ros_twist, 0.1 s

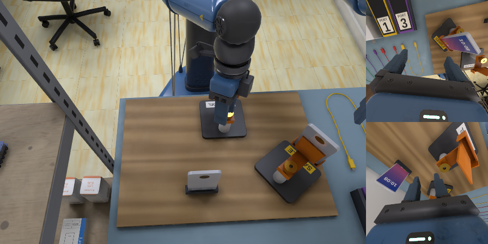R 533 -22 999, 22 0 -97, -83 53 -19, 36. L 622 269 1086, 10 -2 -99, -35 -93 -2, 94. Base. Camera 838 -128 1509, -49 1 -87, 5 100 -1

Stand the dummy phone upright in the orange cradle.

right_twist: {linear: {x: 0.076, y: -0.041, z: 0.024}, angular: {x: -0.47, y: -0.44, z: 1.43}}
right_gripper: {position: 0.036}
left_twist: {linear: {x: 0.000, y: 0.000, z: 0.000}, angular: {x: 0.00, y: 0.00, z: 0.00}}
left_gripper: {position: 0.094}
cmd_vel: {linear: {x: 0.000, y: 0.000}, angular: {z: 0.00}}
